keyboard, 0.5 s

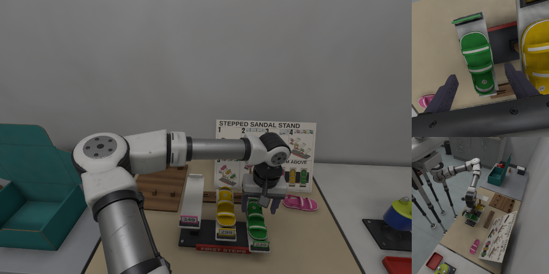R 159 508 373, 0 100 0, -100 0 7, 76. Base. Camera 673, 0 56 83, 100 0 0

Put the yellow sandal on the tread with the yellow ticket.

> d2 f54 w11 e1
